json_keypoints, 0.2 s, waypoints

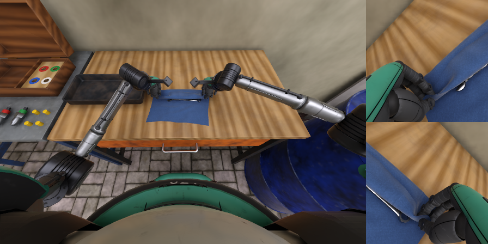R 516 -114 821, -4 0 -100, 99 12 -4, 0, tips 18 46 122, 25 57 126, 4 53 124, -12 50 122, -28 52 109. L 516 125 823, -6 0 -100, -99 12 6, 0, tips 16 -44 123, 22 -56 125, 4 -54 124, -12 -51 122, -27 -53 109. Base. Head 0 54. Camera 121 0 1284, 48 0 -88, 0 -100 0
{"right": {"points": [521.2, -114.0, 940.7, 505.9, -115.2, 821.2, 525.7, -112.8, 820.3], "thumb": [18.0, 45.9, 122.0], "index": [24.6, 56.5, 125.8], "middle": [3.7, 52.7, 124.4], "ring": [-12.4, 49.5, 121.7], "little": [-27.8, 51.6, 109.4]}, "left": {"points": [522.3, 124.7, 942.6, 505.7, 126.4, 823.3, 525.5, 124.0, 822.2], "thumb": [15.7, -44.4, 122.5], "index": [22.1, -56.2, 125.4], "middle": [4.1, -53.8, 124.1], "ring": [-12.4, -50.9, 121.6], "little": [-27.4, -52.9, 109.3]}, "base": [0.0, 0.0, 0.000], "head": [-0.001, 0.951]}

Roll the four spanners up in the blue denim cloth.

{"right": {"points": [516.5, -114.0, 940.9, 496.4, -115.7, 821.7, 525.7, -112.3, 820.4], "thumb": [15.4, 31.9, 122.9], "index": [22.0, 63.2, 124.3], "middle": [3.7, 63.9, 124.4], "ring": [-12.5, 64.9, 122.7], "little": [-28.4, 66.5, 110.0]}, "left": {"points": [518.1, 124.6, 942.8, 496.2, 127.0, 823.9, 526.6, 123.4, 822.2], "thumb": [15.2, -31.8, 123.5], "index": [21.0, -64.2, 124.8], "middle": [4.1, -64.9, 125.1], "ring": [-12.4, -67.3, 122.7], "little": [-28.5, -66.8, 109.9]}, "base": [0.1, -0.1, 0.000]}
